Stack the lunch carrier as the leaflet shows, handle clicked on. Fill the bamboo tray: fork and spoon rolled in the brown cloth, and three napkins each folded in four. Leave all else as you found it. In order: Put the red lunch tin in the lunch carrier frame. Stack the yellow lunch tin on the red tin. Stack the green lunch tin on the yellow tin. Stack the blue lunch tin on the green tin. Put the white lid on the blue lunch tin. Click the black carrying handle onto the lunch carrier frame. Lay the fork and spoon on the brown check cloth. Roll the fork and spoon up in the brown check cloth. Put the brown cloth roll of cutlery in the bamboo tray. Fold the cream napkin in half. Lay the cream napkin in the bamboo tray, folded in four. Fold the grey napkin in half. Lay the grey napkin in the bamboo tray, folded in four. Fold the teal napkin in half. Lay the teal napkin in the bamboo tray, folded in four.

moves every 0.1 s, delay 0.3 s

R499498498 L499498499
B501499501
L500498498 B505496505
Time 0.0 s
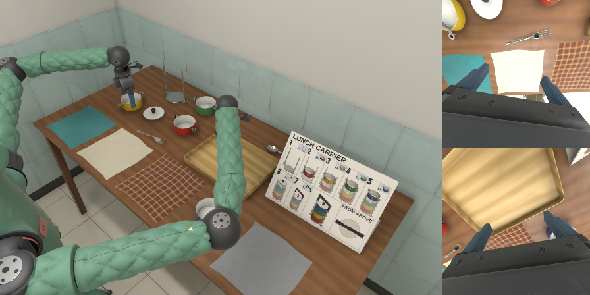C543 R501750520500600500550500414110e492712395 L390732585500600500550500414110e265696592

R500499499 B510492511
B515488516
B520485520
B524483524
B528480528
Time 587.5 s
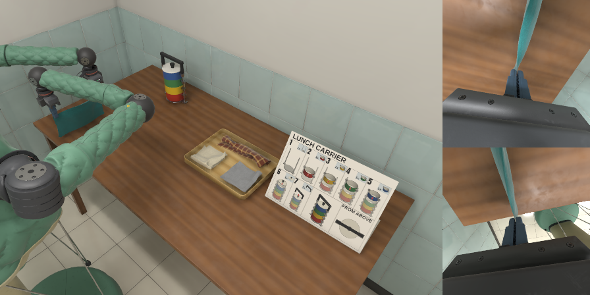C543 R299755586500600500574500433002e415708535 L339755629500600500426500567002e215687605

R516499484500499500500 L517499484
R516499484 L517498485e517501506
R517499484 L516498484e519499506
R517499484 L517498484
R516500484 L516500485
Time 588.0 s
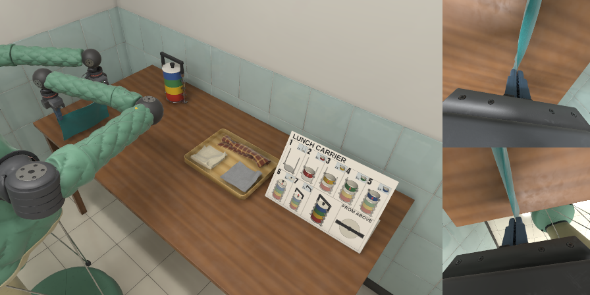C543 R309754578500600501574501433002e426709530 L348754621500600500425500567002e224687608

R516500484499499500500 L516501484500499500500
R516501485500499500500 L516502484501499501500
R516503485501500501500 L515504485502500502500
R515506486501500502500 L515506486502500502500
R514506487501500502500 L513506487502500502500
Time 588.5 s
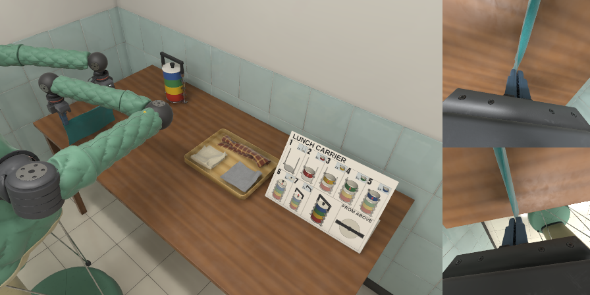C543 R318754570500600500575500434002e436710524 L357755613500600500425500566002e233687611

R508504491501500501500 L508503491
L503500497
hold
hold
hold
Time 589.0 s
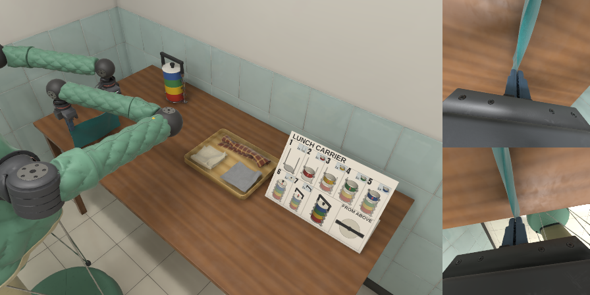C543 R324757564497600502575504434002e442713519 L363758607497600503425496566002e240688612

R507503493502500501500e509502493 L507502493501500501500e513500502
R513507488503500502500 L513507488502500502500
R516509486502500503500 L515509486503500503500
R515509486502500503500 L514510486503500503500
R513510487502500503500 L513509487502500503500
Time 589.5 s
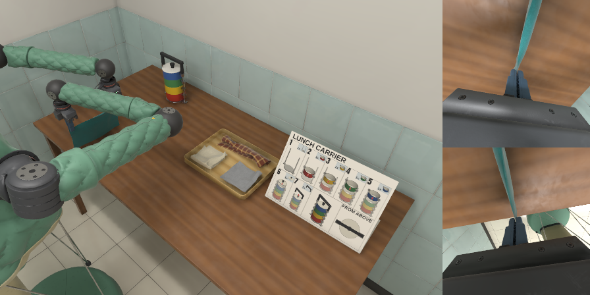C543 R326759562496600504575505434002e446714516 L365759606496600503425495566002e244688613

R512510487502500502500 L513508487502500502500
R513509487502500502500 L513509487502500502500
R514509487503500503500 L514510486503500503500
R514510486502500503500 L514509487503500503500
R514510486502500503500 L514509487502500502500e526505500
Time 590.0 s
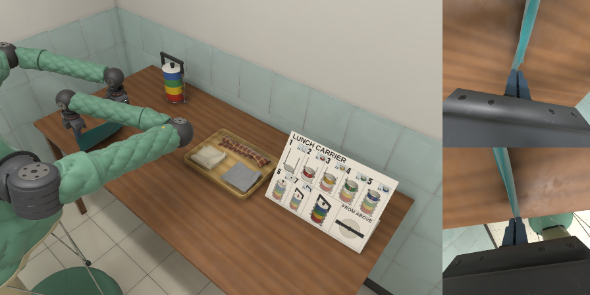C543 R333765556491599508574512434002e456719506 L372765599491599508425488566002e256690614

R514510487502500502500 L513510486502500502500e525504500
R514509487503500502500 L513509487503500502500
R513510486503500503500 L514509487503500503500
R514508487502500503500 L514508487502500503500
R514509486502500503500e517506474 L514509486502500503500
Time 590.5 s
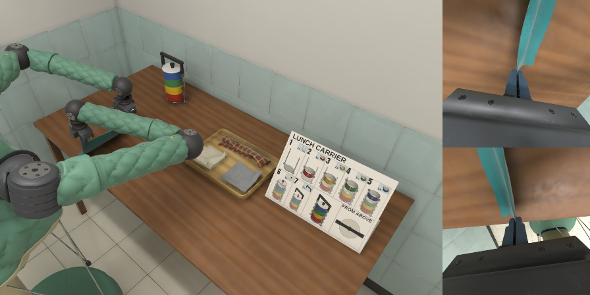C543 R341770550487598512574518435002e463723496 L379770593487598512426482565002e266691615

R514509487503500503500 L513508487503500503500
R514509487503500503500 L514507487503500503500
R514508487503500503500 L514507486503500503500
R514508486503500503500 L514508486503500503500
R513508486503500503500 L514508487503500503500
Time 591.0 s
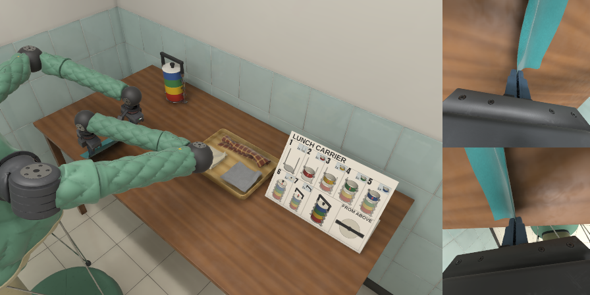C543 R349776542481597517572526436002e474729480 L388776586481597517428474564002e283695613

R514508487502500503500 L514508487503500503500
R514508487502500503500 L514507486503500503500
R514508486503500503500 L514507487503500502500e527504493
R514507486503500503500 L514507487502500502500
R514507486502500503500e512499468 L514506486502500503500
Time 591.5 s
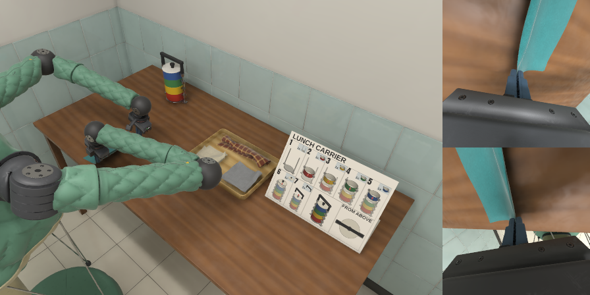C543 R357781535475594522571533437002e481733463 L396782579475594522429466562002e297697610

R513507487502500502500 L513506486503500503500
R511505489502500502500 L511505489503500502500
R509504490502500502500 L509504491502500501500
R507503493 L507502493501500501500
R504502495501500501500 L504501495
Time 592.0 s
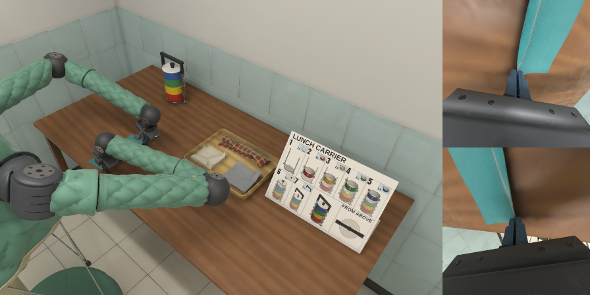C543 R364785529471592526569539439002e486733449 L403785573470592526431460561002e308699607

R502501497 L501500497
L500499499
hold
hold
hold
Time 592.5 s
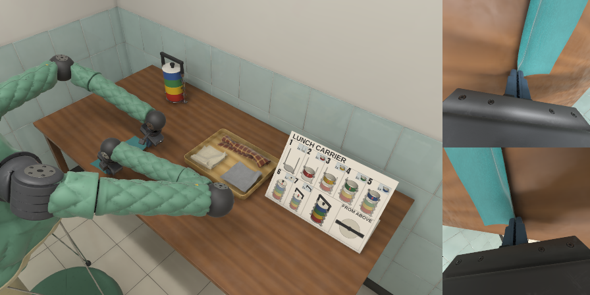C543 R368787525468590528568543440002e489734439 L407787569469591528432458560002e314700604

hold
R498499500
R497499501 L498499501
hold
L498499500
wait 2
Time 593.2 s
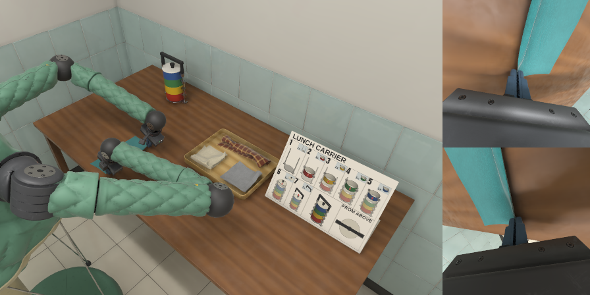C543 R368787525468591528568542440002e489734440 L407787569469591528432458560002e314700604

R499499500500500500516 L499499500500500501516
hold
hold
hold
hold
hold
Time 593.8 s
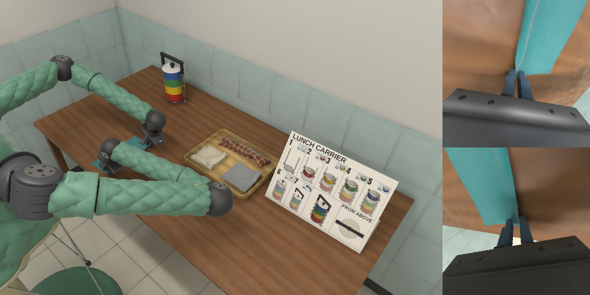C543 R368787526468591528568543440018e489734440 L407788570468591528432457560017e315700604

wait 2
R500496498 L500495498500500499500
R501492497500500499500 L502491497
R503487496 L503487496
R504484495499500498500 L504484495499500499500
R503483495497500496500 L504482495497500496500
R502483496495500495500e501482516 L503482496495500494500
R502483498494500494500 L501483497494500493500
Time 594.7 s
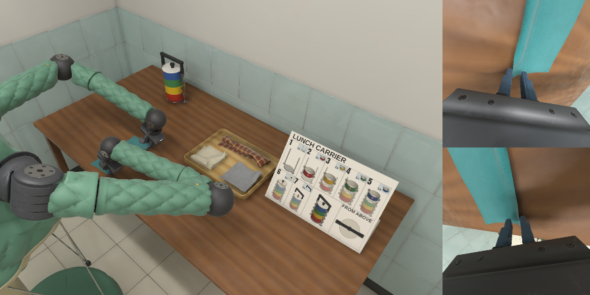C543 R370784524469591528568542440018e490731439 L408784568469591528432458560018e315698604

R502483498494499493500 L500484498494500493500
R502486497494498493500 L498486499495499494500
R502489497496497494500 L496488501496497495500e488500504
R502492498498495496500 L494492503497494496500
R502494499499493497503 L491494504498492497503
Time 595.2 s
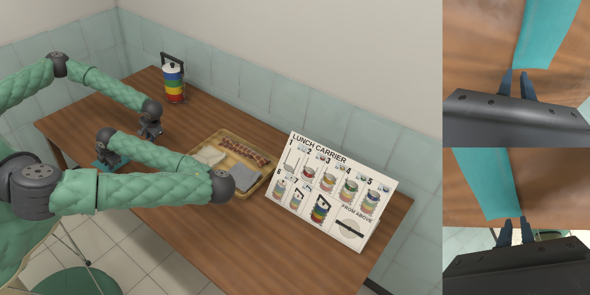C543 R371775523479596519572529437018e490722449 L410775567479596519428472563018e308697607

R502496500500492498500 L489497505499491497500
R502497500500491498500 L489497506499491497500
R503498499500491498500 L489497506499492497500
R503497499500491498500 L489497506499492497500
R502497499500491497500 L488497506499491497500
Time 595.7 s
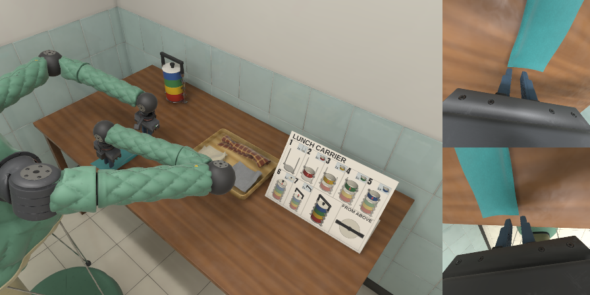C543 R373772522483597514581522446021e490718451 L406772569484598512418480554021e299697610

R502497499500492497500 L488497506499491498500
R502497499500492498503 L489497506499492498503
R503498499500491498500 L489497506499492497500
R503498499500491498500 L489497506499491497500
R502497499500492498500e501492501 L489497506500491497500
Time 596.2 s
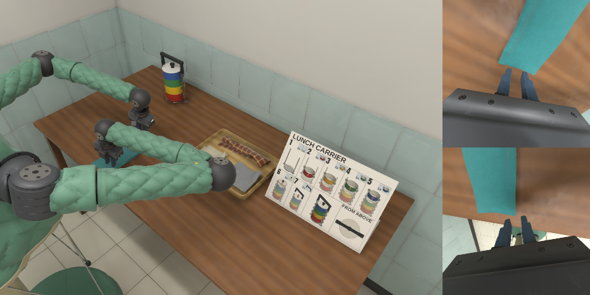C543 R375771522485598512590519460021e491715452 L400771572487599508410485540021e290699612

R502497499501492497500 L489497506500492497500
R503496500501491497500 L489497506499492498500
R503497499500491498500 L489497505499491498503
R503497499500491498504 L489497506499491497500e487501501
R503497499500492498500 L489497506499492497500
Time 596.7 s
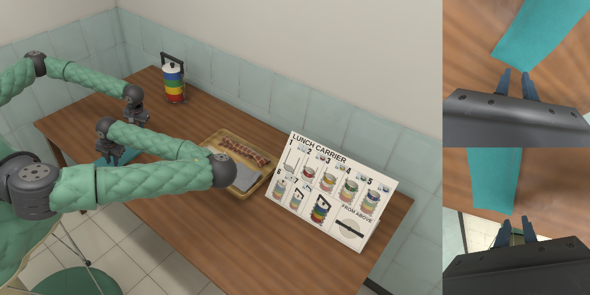C543 R377770521487599510596515476024e492711452 L395770576491599505404490525024e280700613

R503497499500492498500 L489496506499492497500
R503497499500491497500 L489497506499491497500
R502497499500491497500 L490497506499491498500
R502498500500491498500 L489497506499491498500
R503498501500492498500 L490497504499492497503
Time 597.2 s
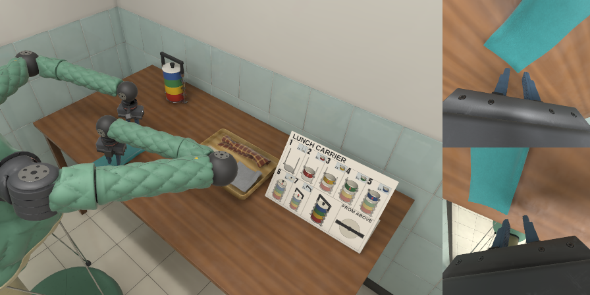C543 R380769521489599508599511492028e492708452 L389769580496600502400496509027e270700614

R503498502501492498503 L490498502499492498500
R502499504501491498500 L490500500500491499504
R503501506500491499500 L491501498500491499500
R502502507500491499500 L491501496499491499500
R502502507500491499500e500496504 L491501495499491500500
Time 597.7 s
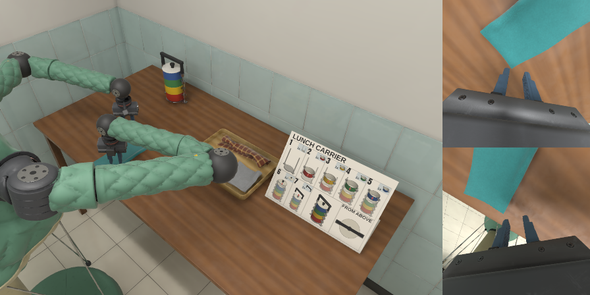C543 R381769522492599507599507509031e492706453 L384769582500600500400500492031e262701614

R502501507501491499500 L492501494499491500500
R502501507501492499500 L492501494500491499500
R502502507500491499503 L491502494500491499503
R502501508500491499500 L491502495499491500500
R501501508501491499500 L492502494499491500500
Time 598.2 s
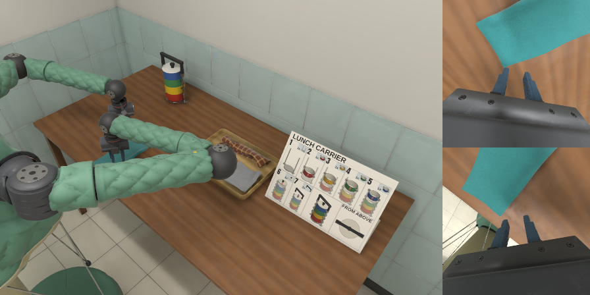C543 R383770526493600506597506524031e492704455 L380770580501600499403500477031e258703614

R502502507501491499500 L492501494499491500500
R502502507500491499500 L491501495499491500500e496502499
R502501507500491499500 L491501495500491499500
R502501507500492499500 L492501494500491499500
R502502507501492499500 L492502494499491500500
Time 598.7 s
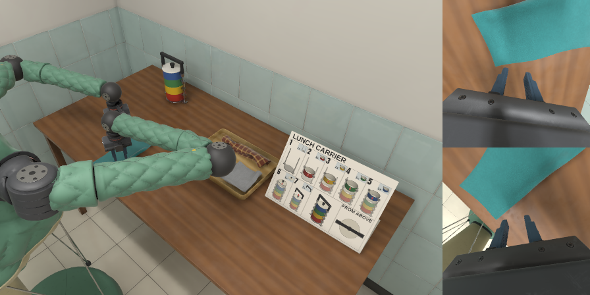C543 R384772531493600506591504542034e491704458 L375772578502600498409500458034e253705613

R502502508501491499500 L492502495499491500500
R502502508500491499500 L492502494499492500500
R502502508500491499500 L491503493499491500500
R502505509501491499500 L492505492500491500500
R501508510501492500500 L493508491500491500500
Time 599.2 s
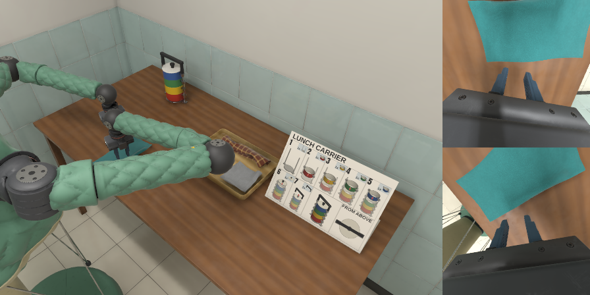C543 R385773536494600505582502557034e490703461 L370773575503600497418501443034e248706612

R500512512500493500500 L494513488500492500500
R499515514500493500500 L494516487500493500500
R499514513501493500500e493506512 L495516488500494500500
R499512510501494499500 L496513489500495500500e502508499
R499509508501496500500 L497510490500496500500
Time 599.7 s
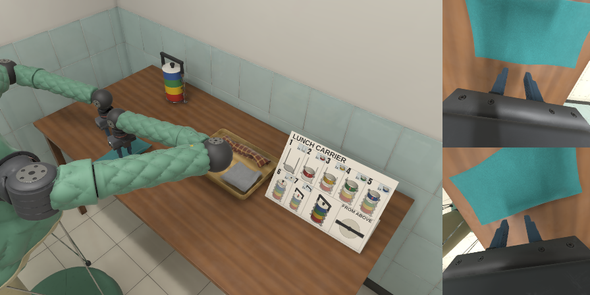C543 R386779542494600504572501569034e487706465 L366779570504600497428500431034e245711611

R499506506500497500500 L498507493500497500500
R500503502 L499503496
hold
hold
hold
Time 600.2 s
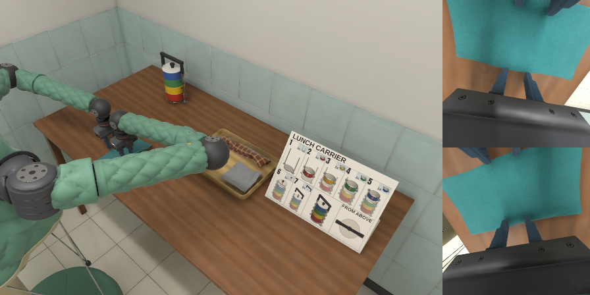C543 R386785547494600504566501575034e486707469 L364786566504600497434500425034e245714611

hold
L501499499
R501499499 L501499498
L501499498
hold
R500498498
hold
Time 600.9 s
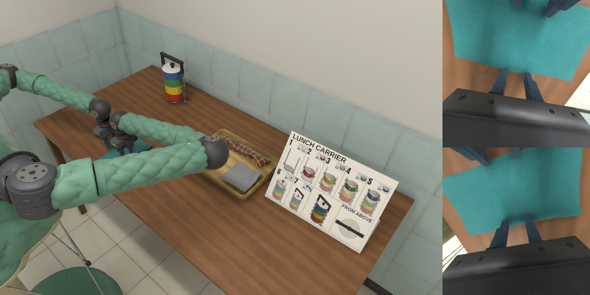C543 R386785547495600504566501575034e486707469 L365786566504600497434500425034e246714611

hold
R500500499501500500500 L500499499
R500501499501500501500 L500500499
R500502499 L499502500501501501500
R501503499501500501500 L499503501502501502500
R501505499502500501500 L499503501502501502500
R501505499502500502500 L499503500502502502500
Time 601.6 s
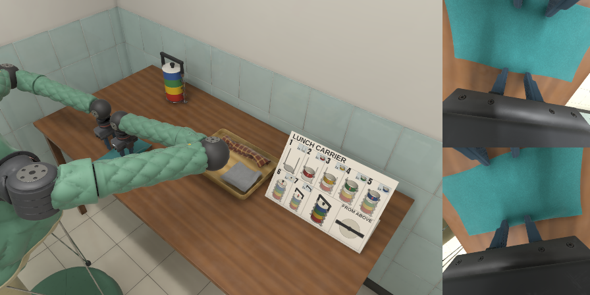C543 R386786547494600505566501575034e486708468 L365786566503600497433500426034e246714611

R501504499 L499503500502502502500
R501504499501500501500 L499503501501501502500
R500503499501500501500 L499502501501501501500
R500501499 L499501500501501501500
R500500499
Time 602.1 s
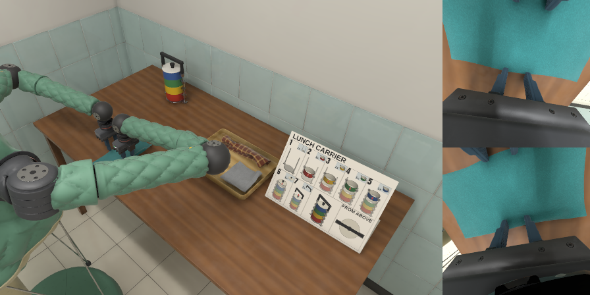C543 R386789547491599507566500575034e487710465 L364789567500600500431500427034e248715611

hold
hold
L499501499
R500501499
hold
R500502499 L499502500
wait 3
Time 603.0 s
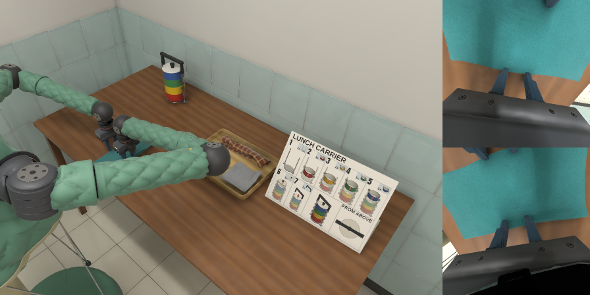C543 R386789547491599508566500575034e487711465 L364789567499600501431500428034e249715611

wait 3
R500501499 L499501499
hold
R500501498
R501501498
R502501497
R502501497 L499500500
R502501497
R502501497 L500501499
R502501496
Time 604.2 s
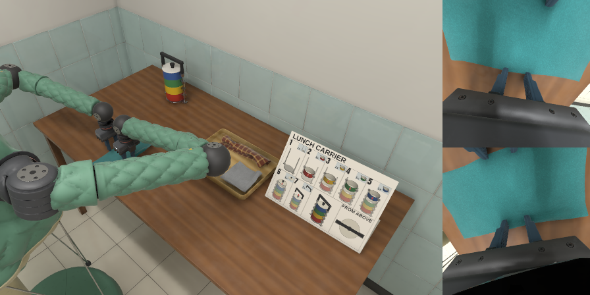C543 R387789547491599508566500575034e487711464 L364789567499600501431500428034e248715611

hold
R501502497
hold
R501501498
hold
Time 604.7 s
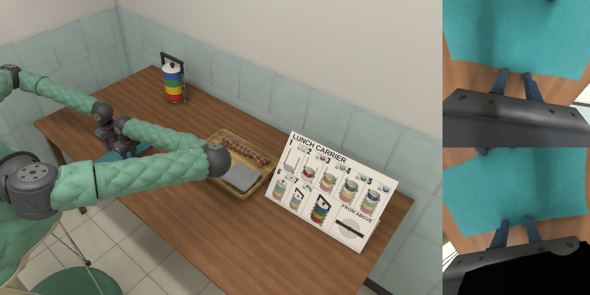C543 R388789546490599508566500575034e488711463 L364789567499600501431500428034e249715611

hold
R500498498 L499499500
R500495499 L499497500
R496494502 L498497500
R493496505 L498498500
R493499505 L498499500
R495501503
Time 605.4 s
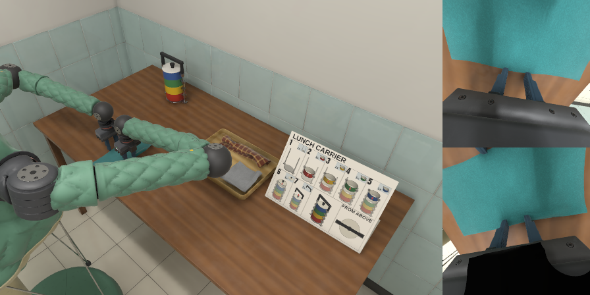C543 R387788547491599508566501575034e487710463 L364789568499600501431500428034e248714611

R498502500 L500500499
R500502499 L500501499
R500501499
hold
hold
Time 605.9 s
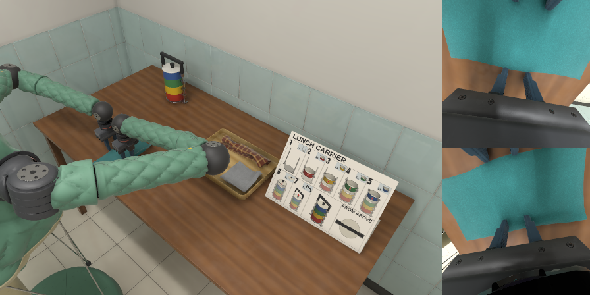C543 R385789548491599507566501575034e486711466 L363789568499600501431500428034e248715611

hold
hold
R500500499 L500500499
R499501499
L500501499
hold
R500501499
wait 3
R500501498
R501501498 L500500499
R501501498
R502501497
L500501499
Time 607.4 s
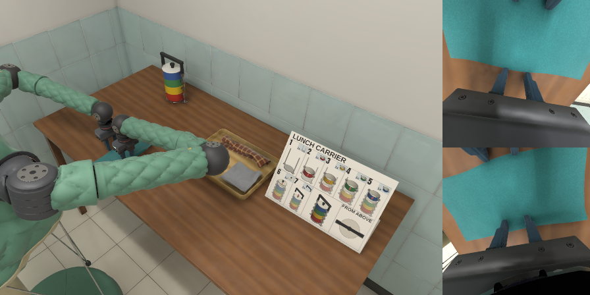C543 R385789548491599508566500575034e486711466 L363789568499600501431500428034e248715611

R502502497
R502501497
R502501497
R502502497 L500500499
R502501497
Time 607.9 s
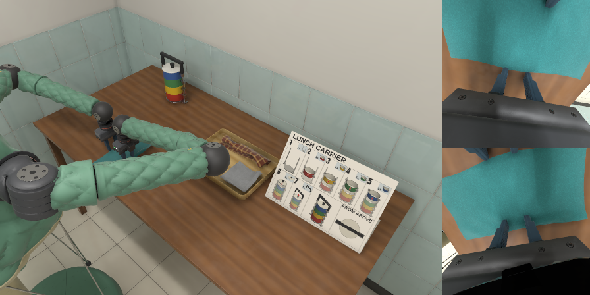C543 R386789548491599508566500575034e487711465 L363789568499600501431500428034e248715611

R502501497 L500501499
hold
hold
R501502498
hold
hold
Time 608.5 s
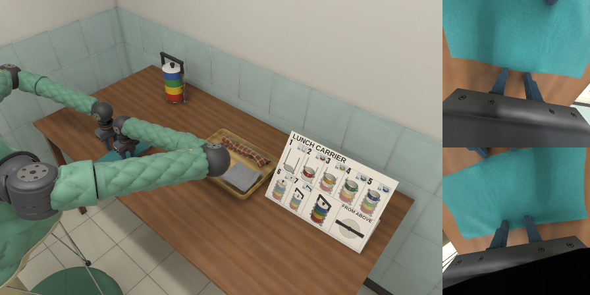C543 R386789547491599508566500575034e487711464 L363789568499600501431500428034e248715611

L499499499
L499498499
L501497498
L503498497
hold
hold
L500499499
L500500499
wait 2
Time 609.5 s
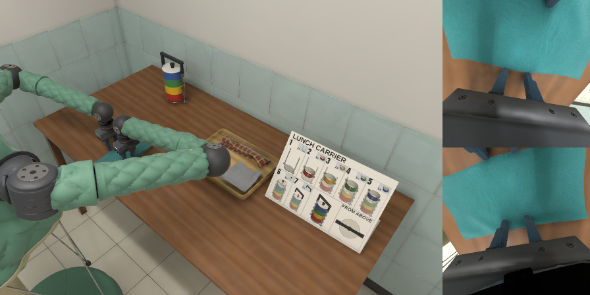C543 R387789547491599508566500575034e487711464 L364789567499600501431500428034e249715611

L500500499
hold
hold
L500501499
R500502499
hold
L500502499
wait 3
L500500499
L500498499
L501498498
L502499497
hold
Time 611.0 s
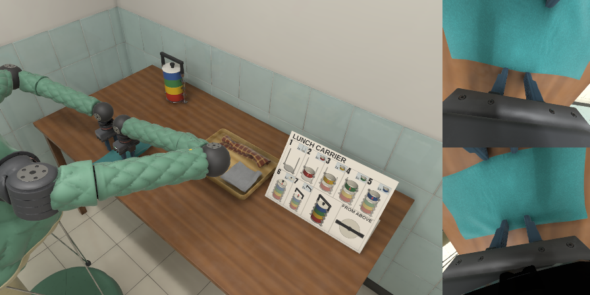C543 R387789547491599508566500575034e487711464 L364789567499600501431500428034e249715611

hold
L500500499
L500501499
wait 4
L500502499
hold
hold
L500501499
hold
hold
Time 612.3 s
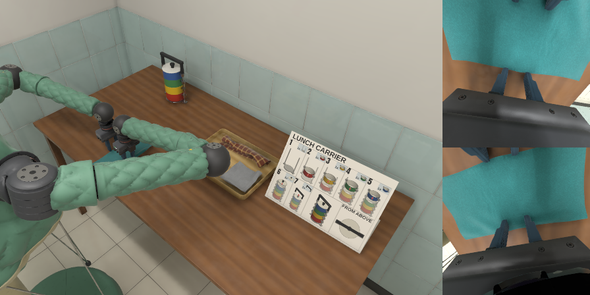C543 R387789547491599508566500575034e487711464 L365789567499600501431500428034e249715611

hold
L500502499501500500500
hold
hold
L500501499
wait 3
R500501499500500500496 L500501499500500499496
L500502499
R500502499 L500502499501500500496
R500502499500500501497
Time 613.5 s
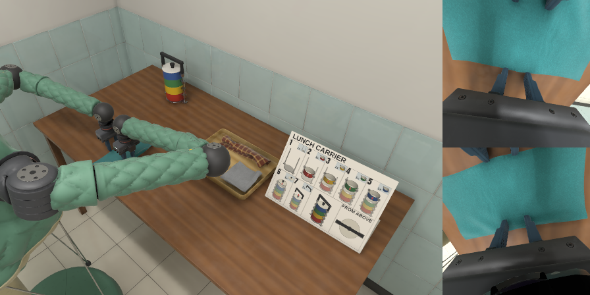C543 R387789547491599508566500575034e487711465 L365789567499600501431500428031e249715611

L500501499
hold
R500502498500501500496 L500502499500500500496
hold
R500502499500500500497
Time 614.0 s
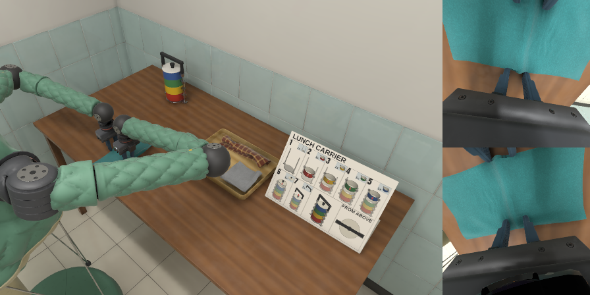C543 R387789547490599508566501575028e487711464 L365789567499600502431501428028e249715611

L500501499
R500501499500500500496 L500501499501500500496
L500502499
L500502499500500500497
R500502498
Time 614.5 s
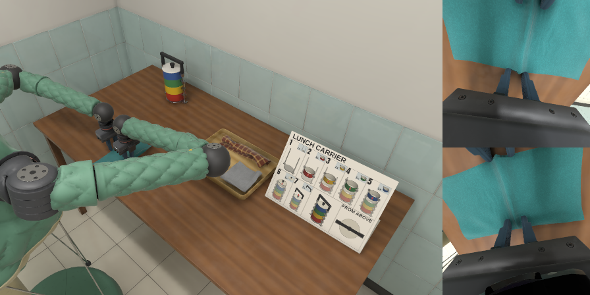C543 R387789547491599508566500575019e487711464 L365789567499600502431500428020e249715611

R500502499500500500496 L500501499500500500496
hold
R500502499500500500497
L499502499
R500501498500500501497 L499502499501500500497
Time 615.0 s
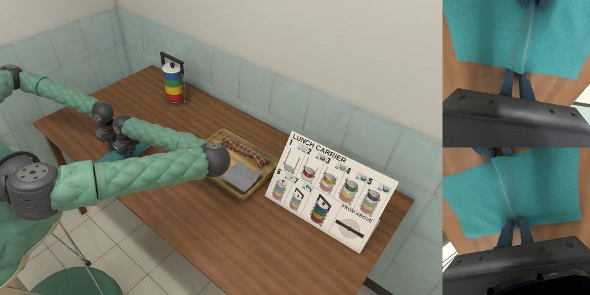C543 R387789547491599508566500575015e487711464 L365789567499600501430500428014e249715611

L500502499501500500506
R499502499500500500497 L500502499500500500507
hold
R499502499500500500497 L500501499500499500506
hold
